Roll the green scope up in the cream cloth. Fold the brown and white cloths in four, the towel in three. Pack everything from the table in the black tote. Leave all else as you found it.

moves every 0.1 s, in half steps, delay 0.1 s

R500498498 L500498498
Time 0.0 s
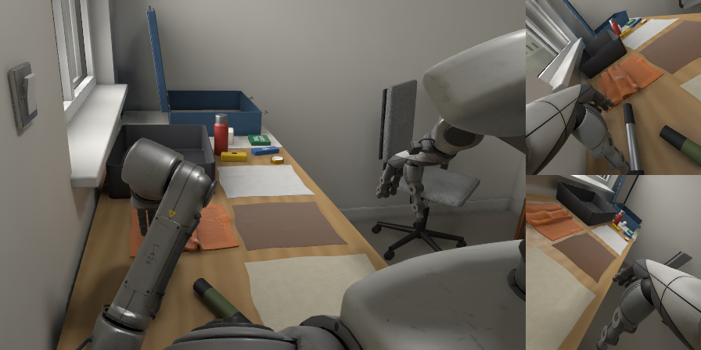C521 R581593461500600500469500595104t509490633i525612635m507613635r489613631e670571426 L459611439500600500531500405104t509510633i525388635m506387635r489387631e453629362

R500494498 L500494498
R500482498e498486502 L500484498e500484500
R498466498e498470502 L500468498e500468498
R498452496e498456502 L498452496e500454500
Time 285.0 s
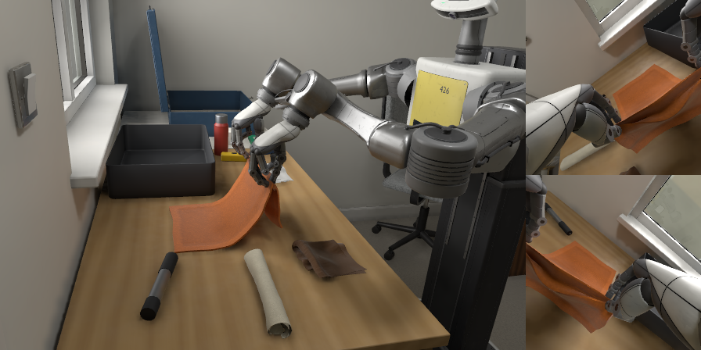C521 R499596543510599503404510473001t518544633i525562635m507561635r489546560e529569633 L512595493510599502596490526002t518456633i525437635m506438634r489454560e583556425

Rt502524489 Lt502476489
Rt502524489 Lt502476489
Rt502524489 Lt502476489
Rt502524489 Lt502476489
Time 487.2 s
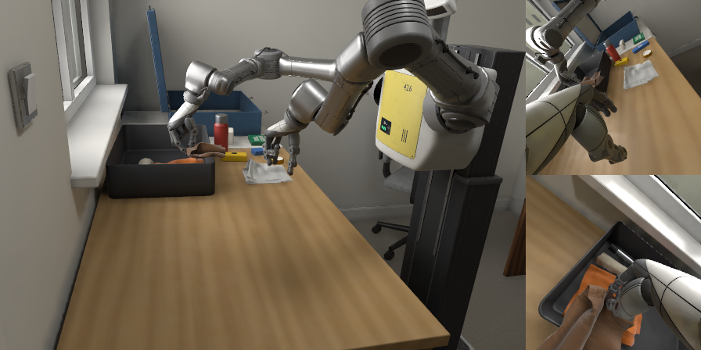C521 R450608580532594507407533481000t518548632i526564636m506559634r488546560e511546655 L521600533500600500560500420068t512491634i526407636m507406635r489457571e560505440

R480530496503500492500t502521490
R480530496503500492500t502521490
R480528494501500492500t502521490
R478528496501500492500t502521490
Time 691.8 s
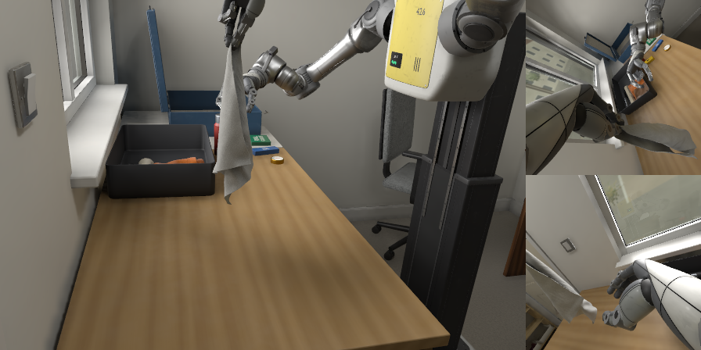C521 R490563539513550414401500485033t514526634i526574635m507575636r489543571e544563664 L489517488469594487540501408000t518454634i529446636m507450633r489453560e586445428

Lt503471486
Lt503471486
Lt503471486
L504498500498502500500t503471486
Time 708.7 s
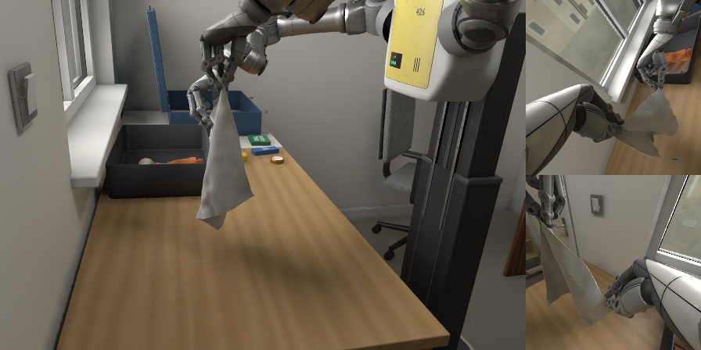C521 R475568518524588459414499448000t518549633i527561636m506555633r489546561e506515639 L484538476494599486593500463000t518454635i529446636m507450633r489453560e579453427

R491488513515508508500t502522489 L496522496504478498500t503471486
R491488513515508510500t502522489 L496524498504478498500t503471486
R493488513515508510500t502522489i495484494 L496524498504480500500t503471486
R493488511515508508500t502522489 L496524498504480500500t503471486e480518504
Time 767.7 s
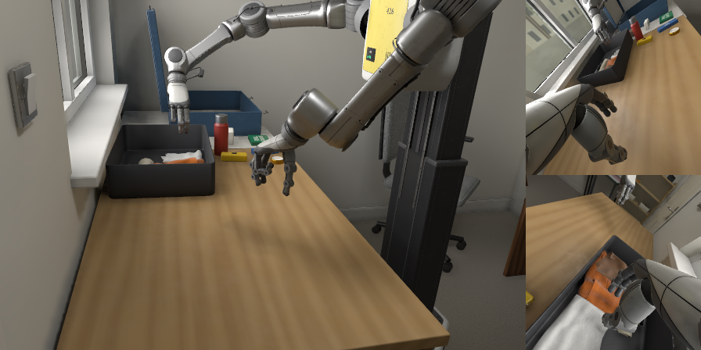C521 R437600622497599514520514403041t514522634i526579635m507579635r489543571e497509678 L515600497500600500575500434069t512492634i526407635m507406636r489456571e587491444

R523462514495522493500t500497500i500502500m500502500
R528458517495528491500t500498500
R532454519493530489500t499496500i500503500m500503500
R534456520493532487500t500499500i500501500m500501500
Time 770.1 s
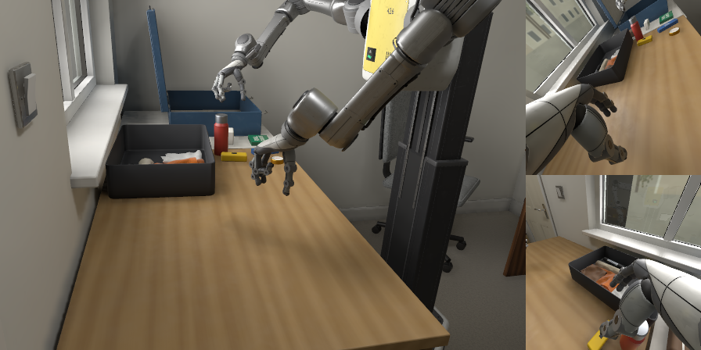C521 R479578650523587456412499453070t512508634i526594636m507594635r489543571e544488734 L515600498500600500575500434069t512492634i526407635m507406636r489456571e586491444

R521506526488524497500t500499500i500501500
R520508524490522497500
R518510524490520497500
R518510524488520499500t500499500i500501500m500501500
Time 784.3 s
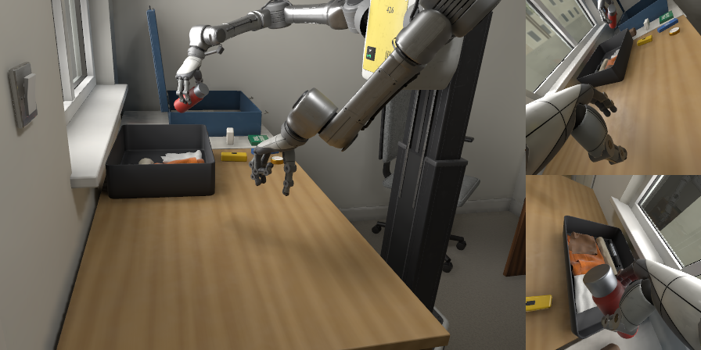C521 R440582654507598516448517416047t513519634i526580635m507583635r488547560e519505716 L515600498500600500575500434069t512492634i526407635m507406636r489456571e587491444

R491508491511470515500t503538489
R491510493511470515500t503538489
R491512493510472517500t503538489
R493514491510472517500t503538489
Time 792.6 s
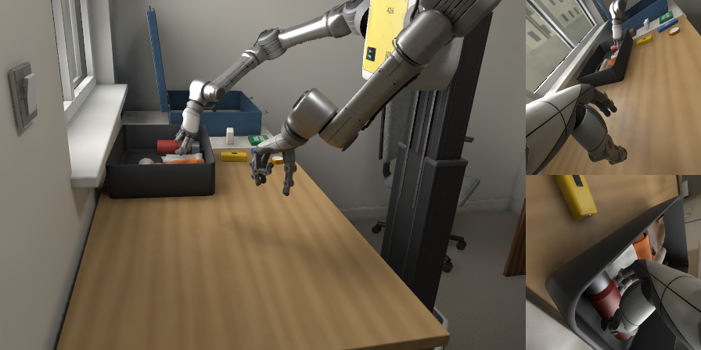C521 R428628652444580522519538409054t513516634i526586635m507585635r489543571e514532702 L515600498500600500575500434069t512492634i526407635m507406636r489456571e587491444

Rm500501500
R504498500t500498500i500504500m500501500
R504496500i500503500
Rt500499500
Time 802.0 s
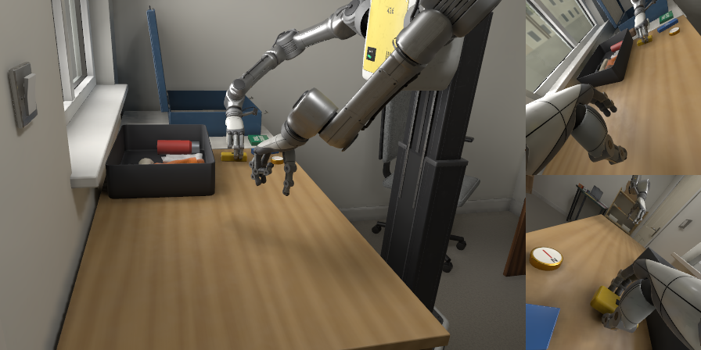C521 R485632646502598483509483402041t514522634i526578635m507580635r489543572e533533721 L515600498500600500575500434069t512492634i526407635m507406636r489456571e586491444

Rt501517496i499492498m500493498r500500497
Rt502521495i499489498m500491497r500500497
Rt501518495i499490498r500500497
Rt501521495i499488498m499490497r500500497
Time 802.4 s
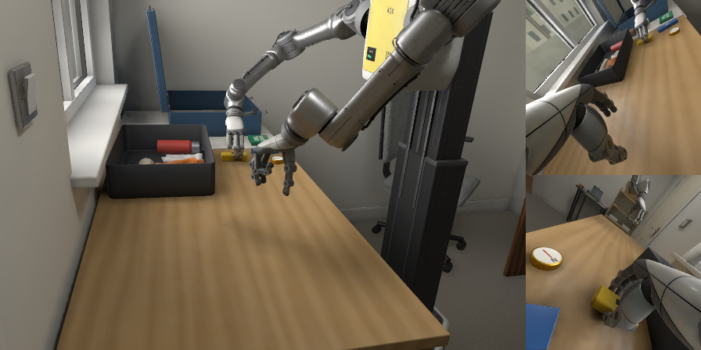C521 R485632646502598483509483402036t514525634i526577635m507577635r489544569e533533721 L515600498500600500575500434069t512492634i526407635m507406636r489456571e586491444

Rt502523494i498487497m499489497r500500497
Rt502525493i498486497m499488497r500500497
Rt502525493r500501497
Rt502525493r500501497
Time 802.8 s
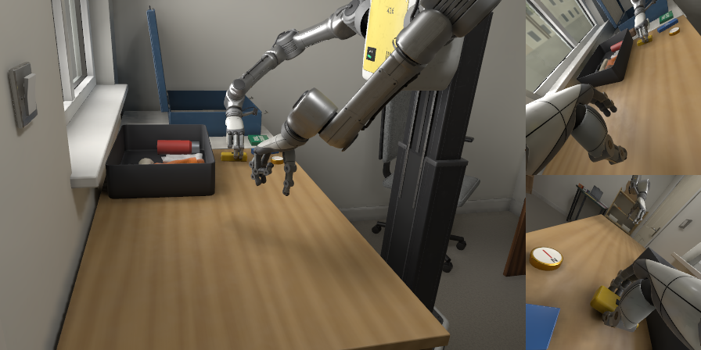C521 R485632646502598483509483402035t514525634i525576635m506577635r489544565e533533721 L515600498500600500575500434069t512492634i526407635m507406636r489456571e586491444

Rt502525493r500501497
Rt502526493
Rt502526493r500501498
Rt502526493r500502499
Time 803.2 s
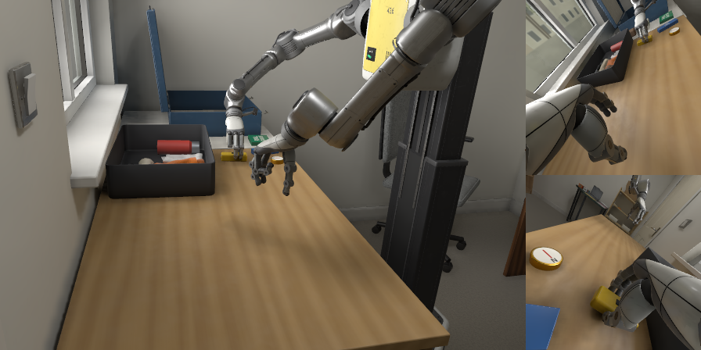C521 R485632646502598483509483402035t514525634i525576635m506576635r489545561e533533721 L515600498500600500575500434069t512492634i526407635m507406636r489456571e586491444

R502496500t502525493m500489496
R502484500t501525493
R502470500t501525493
R502456500t501526493
R502448500502500502500t501526493e497460512
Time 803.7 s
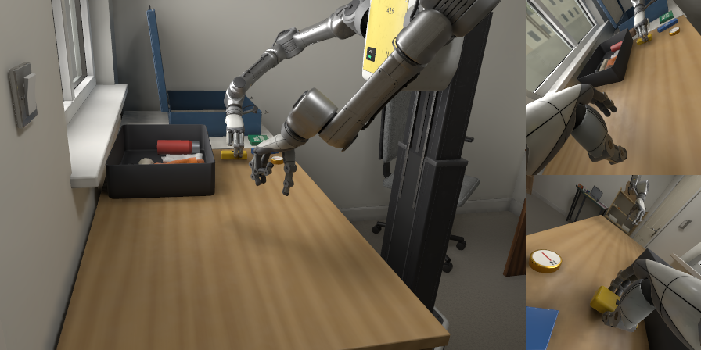C521 R485630646502598483509483402035t514525634i525576635m507576635r489547560e533532722 L515600498500600500575500434069t512492634i526407635m507406636r489456571e586491444

R502442500t501526493e495456512
R502440500502502500500t501526493e497454512
R504438500500504498500t501526493
R502436500500504500500t501526493
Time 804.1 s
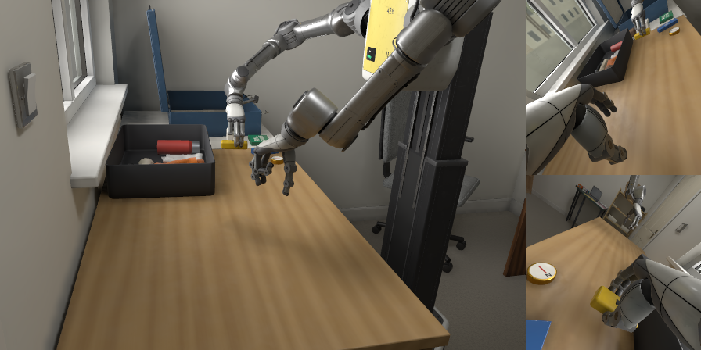C521 R485619646501599484508484402035t514525634i525576635m507576635r489547560e533522726 L515600498500600500575500434069t512492634i526407635m507406636r489456571e586491444

R502438500500504500500t501526493
R498440500502506500500t501526493
R484444498502512500500t501526493
R470452497500518500500t501526493
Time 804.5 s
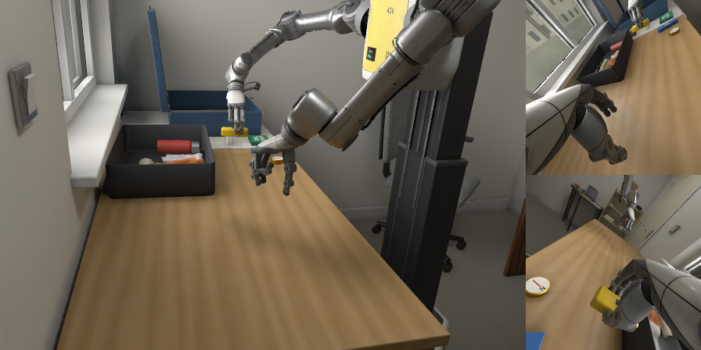C521 R485606646500599485504485401035t514525634i525576635m507576635r489547560e535513729 L515600498500600500575500434069t512492634i526407635m507406636r489456571e586491444

R458460498500522500500t501526493
R454466497500524500500t501526493
R450470497502524500500t501525493e483480490
R448476497502526500500t501525493i499487497
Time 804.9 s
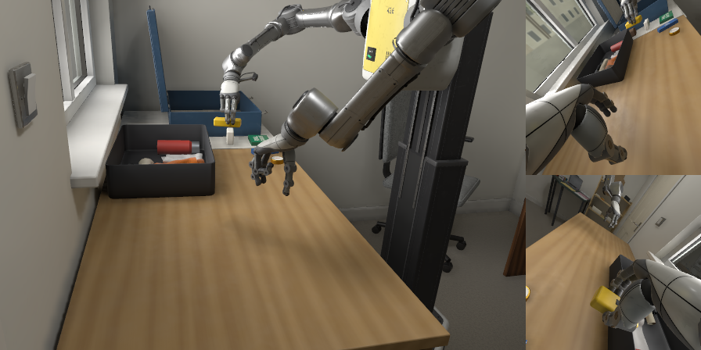C521 R477598646498599485490485402035t514525634i525576635m507576635r489547560e534509729 L515600498500600500575500434069t512492634i526407635m507406636r489456571e586491444

R446480497500526502500t501526493
R446486497500528502500t500526493
R448492499500528500500t500526493
R450496499500528500500t500526493
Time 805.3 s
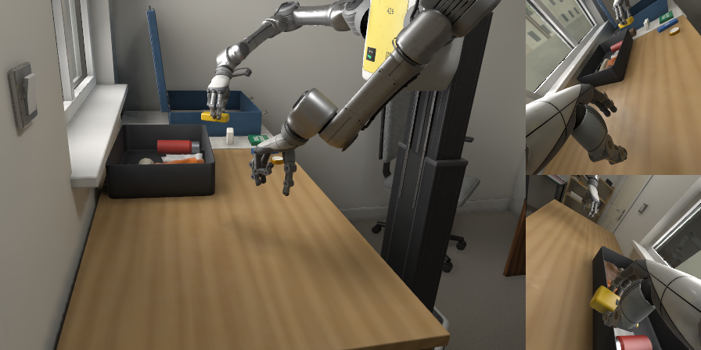C521 R465594645496599487471486405035t514525634i526576635m507576635r489547560e531506726 L515600498500600500575500434069t512492634i526407635m507406636r489456571e586491444

R452498497500528502500t500526493
R452498497500528502500t500526493
R454500497500528502500t500526493e481508484
R456500498500528502500t500526493
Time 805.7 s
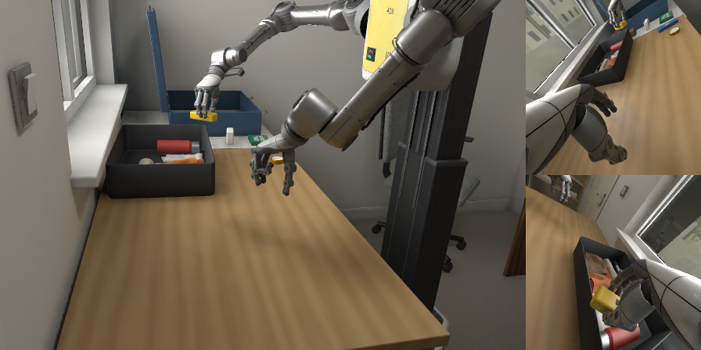C521 R454594645494599488453486413035t514525634i526576635m507576635r489547560e527506724 L515600498500600500575500434069t512492634i526407635m507406636r489456571e586491444

R456500498500528502500t500526493
R456502498500528502500t500526493
R456502498500528502500t500526493
R454502499502528502500t500526493
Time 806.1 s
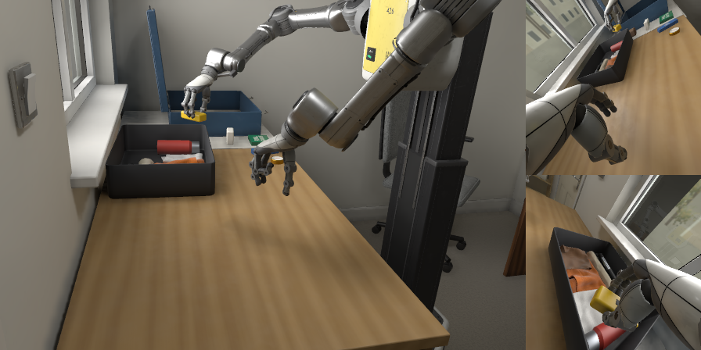C521 R444594644492599489437486424035t514525634i526576635m507576635r489547560e525511721 L515600498500600500575500434069t512492634i526407635m507406636r489456571e587491444

R452502497502528502500t500526493
R450504495500528502500t500526493
R448504495500528502500t500526493
R446504497500528502500t500526493
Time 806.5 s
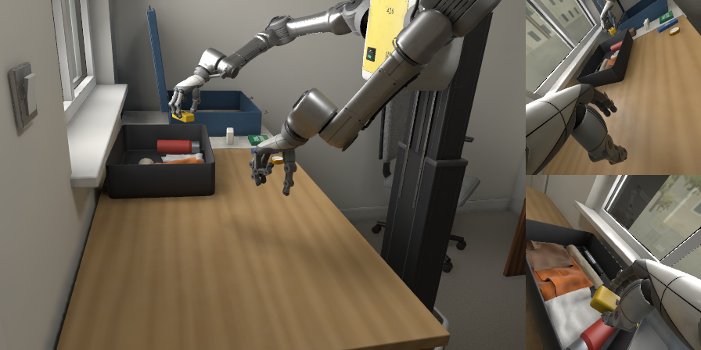C521 R434595643490599491423486438035t514525634i526576635m507576635r489547560e523521718 L515600498500600500575500434069t512492634i526407635m507406636r489456571e587491444

R446506497502528502500t500526493
R444508494502526502500t500526493
R444510492502524502500t500526493
R446514493500524504500t500526493
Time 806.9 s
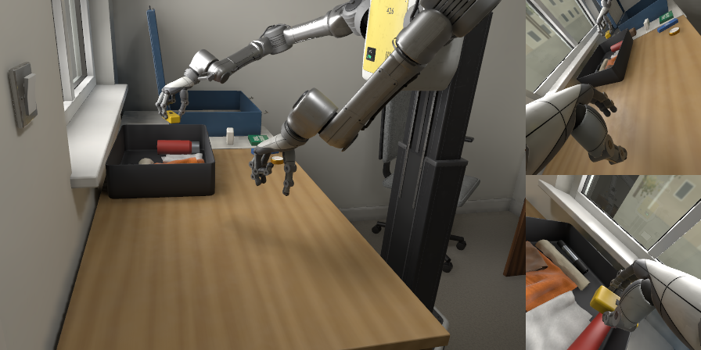C521 R422596642488599493413486453035t514525634i526576635m507576635r489547560e519529710 L515600498500600500575500434069t512492634i526407635m507406636r489456571e587491444

R448520495500522504500t500526493e475536445
R450524495500520504500t500525493e474534441
R450526493500518504500t500526493e476536437
R454532493500518504500t500526493e478538436
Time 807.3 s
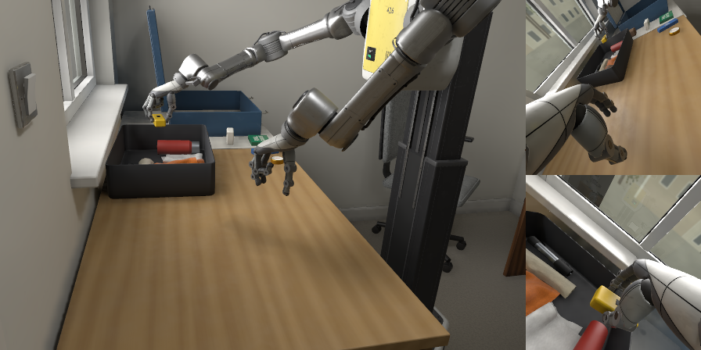C521 R410600641485599494407484468035t514525634i526576635m507576635r489547560e514536700 L515600498500600500575500434069t512492634i526407635m507406636r489456571e587491444

R458536494502514504500t500526493
R462540496502512504500t500526493
R470546497502508502500t500526493
R476550498t500526493
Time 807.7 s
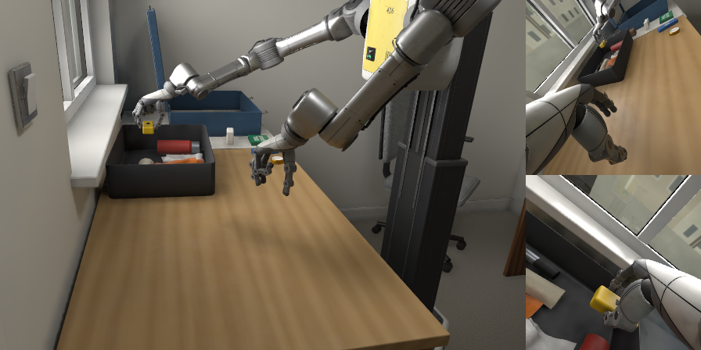C521 R401607639483598496404483477035t514525634i526576635m507576635r489547560e511542688 L515600498500600500575500434069t512492634i526407635m507406636r489456571e587491444

R484548498500502502500t500526493
R492542499500502502500t500526493
R498534502t500526493
R500522502t500526493
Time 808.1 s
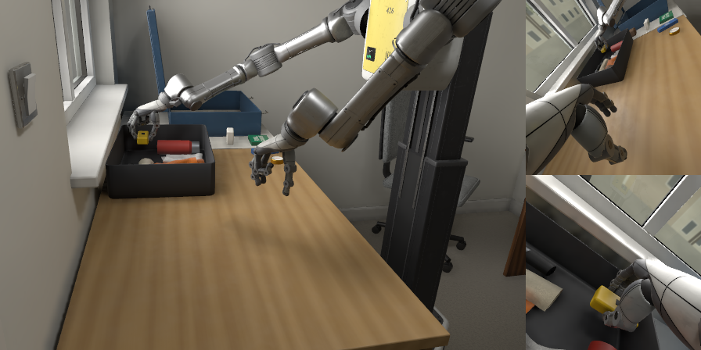C521 R396617639483598496404482480035t514525634i526576635m507576635r489547560e509547678 L515600497500600500575500434069t512492634i526407635m507406636r489456571e587491444

R502510500t500526493
Rt500526493
R504498500t500526493
Rt500526493
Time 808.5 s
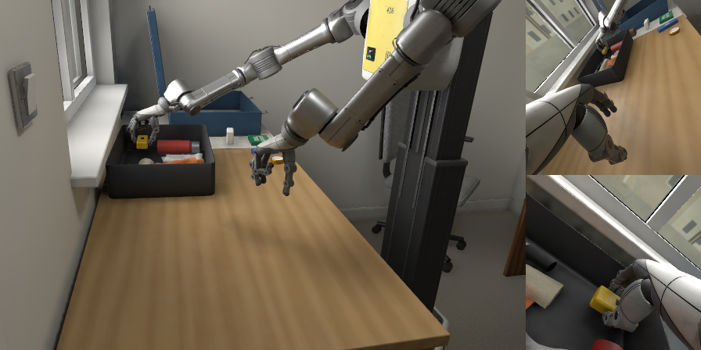C521 R396621639482598496404482480035t514525634i526576635m507576635r489547560e509548674 L515600497500600500575500434069t512492634i526407635m507406636r489456571e587491444

Rt500526493
Rt500525493
Rt500525493
R506498501t500526493
Rt500526493
Rt500526493
Rt500526493
Rt500526493
R504498502t500526493
R504500502t500526493
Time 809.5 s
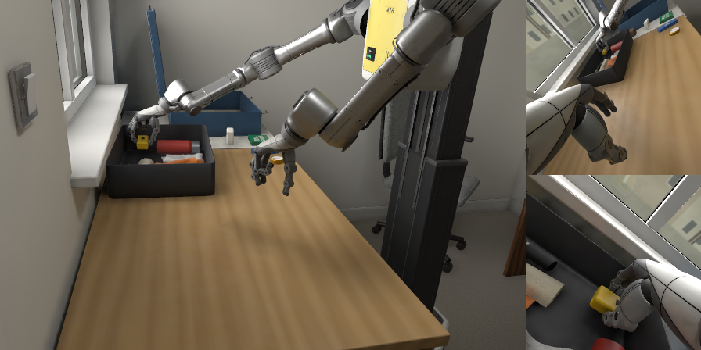C521 R396621639482598496404482480035t514525634i526576635m507576635r489547560e509549675 L515600498500600500575500434069t512492634i526407635m507406636r489456571e587491444

R504504500t500525493
R502508500t500526493
R502510500t499526493
R504508502t499526493
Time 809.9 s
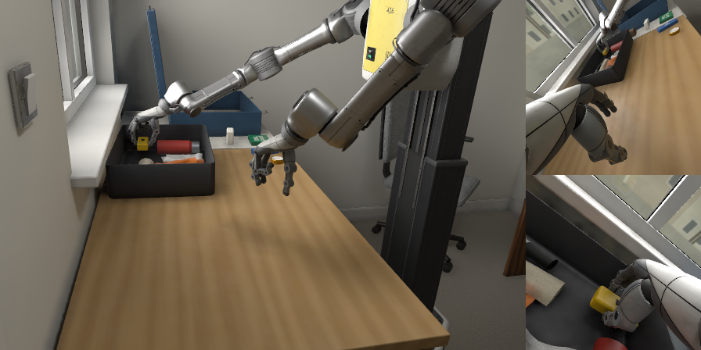C521 R396623639483598496404482480035t514525634i526576635m507576635r489547560e509549674 L515600498500600500575500434069t512492634i526407635m507406636r489456571e587491444

R504508500t499526493
R504508502t499526493
R504508500t499526493
R504508500t499526493
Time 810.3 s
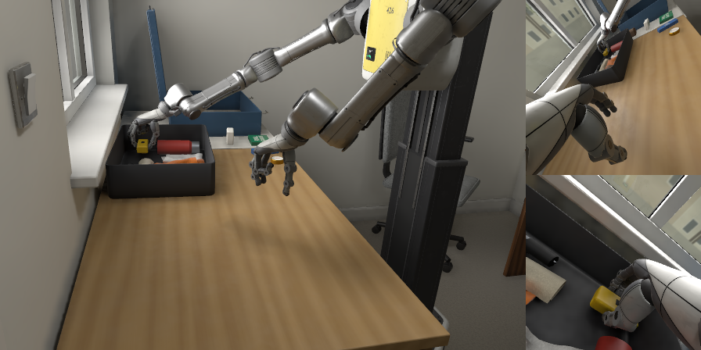C521 R396625639482598496404482480035t514525634i526576635m507576635r489547560e509550671 L515600498500600500575500434069t512492634i526407635m507406636r489456571e587491444

R504510500t499526493
R504508500502502500500t499526493
R504508502t499526493
R504508500t499526493
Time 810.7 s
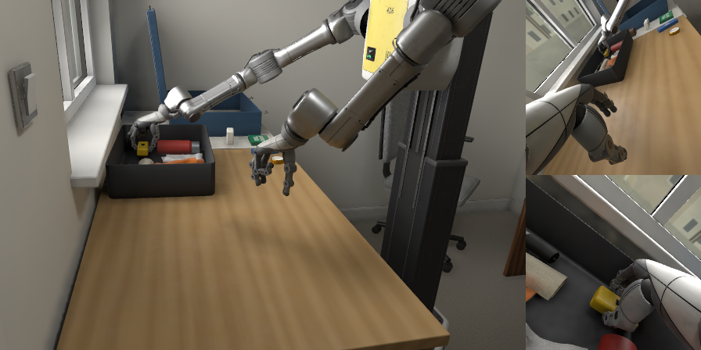C521 R396627639483598497404482480035t514525634i526576635m507576635r489547560e509551669 L515600497500600500575500434069t512492634i526407635m507406636r489456571e587491444

R504508500t499526493
R504508500t499526493
R504508502500500500500t499526493
R504506500t499526493
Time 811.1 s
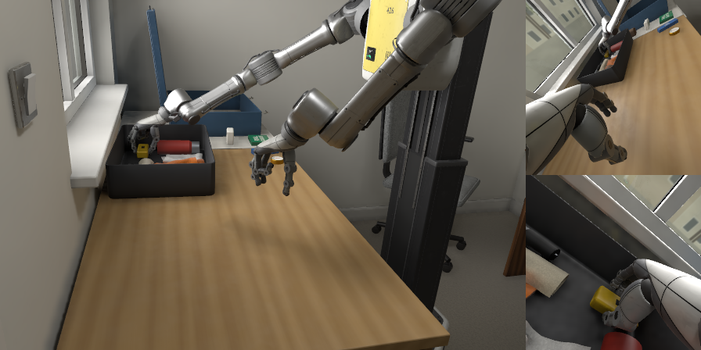C521 R395630639483598497404482480035t514525634i526576635m507576635r489547560e509552666 L515600497500600500575500434069t512492634i526407635m507406636r489456571e587491444

R504504500t499526493
R506500501t499526493
R506500501t499525493
Rt499525493
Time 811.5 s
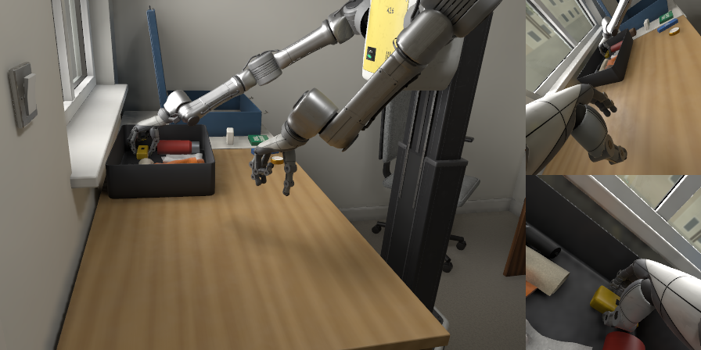C521 R395631639483598497404482480035t514525634i526576635m507576635r489547560e508552663 L515600497500600500575500434069t512492634i526407635m507406636r489456571e587491444

Rt499525493
Rt499525493
R504496500t499525493
Rt499525493
Rt499526493
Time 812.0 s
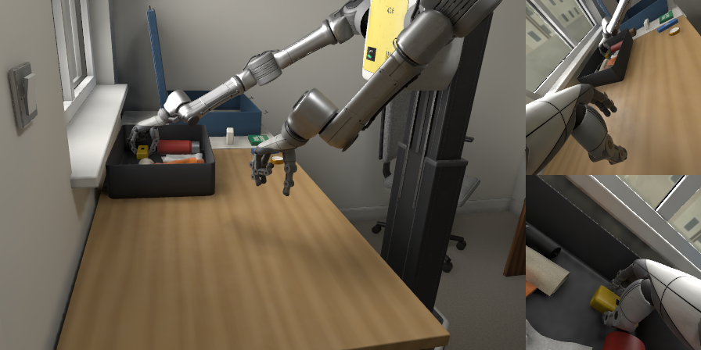C521 R395631639483598497403483480035t514525634i526576635m507576635r489547560e508552663 L515600497500600500575500434069t512492634i526407635m507406636r489456571e587491444

Rt499525493
Rt499525493
Rt499518496i499491498m500493498
R508500503t500505499i500497499m500498499
Rt500499500i500501500m500501500
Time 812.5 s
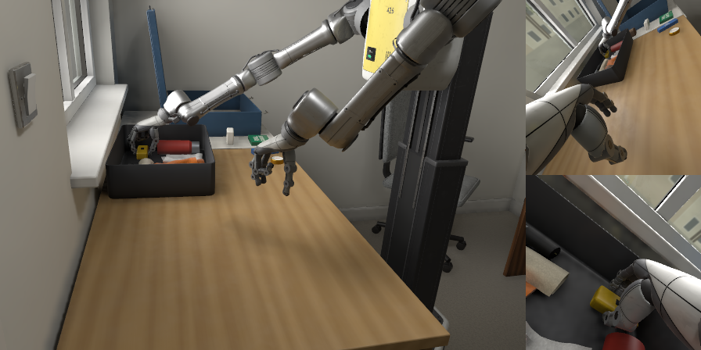C521 R395631639483598497404483480035t514525634i526576635m507576635r489547560e508552663 L515600497500600500575500434069t512492634i526407635m507406636r489456571e587491444

R508500503498500500500
hold
R506496501t500499500i499500500m499500500
Rt500498500i500502500m500502500
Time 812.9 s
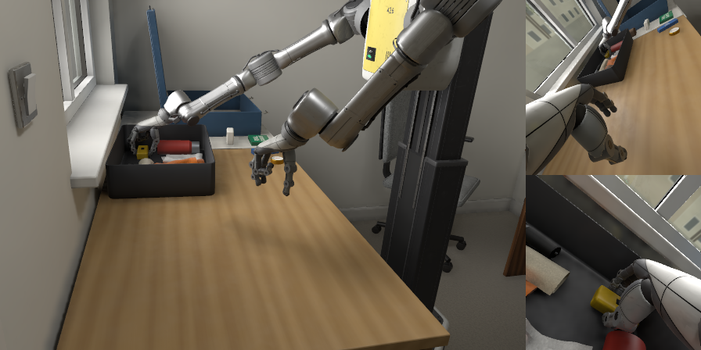C521 R395632639483598496403482480039t514523634i526578635m507578635r489547560e508552663 L515600497500600500575500434069t512492634i526407635m507406636r489456571e587491444

Rt499494500i500506500m500506500r500499503
Rt499493500i500507500m500508500r500498506
Rt499495500m500505500r500497507
Rm500501500r500498506
